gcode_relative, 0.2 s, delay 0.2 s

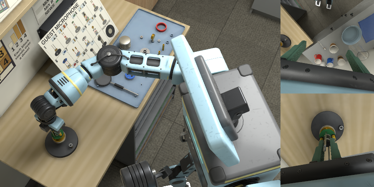R 593 -280 145, 0 -1 -100, -71 70 0, 16. L 336 144 454, 0 0 -100, 0 100 0, 110. Base. Camera 388 359 1464, -12 -48 -87, -97 24 1

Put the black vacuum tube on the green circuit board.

T1 G91 G1 X-0.2 Y-0.5 Z-3.9 A0.0 B0.0 C0.0 S0.5
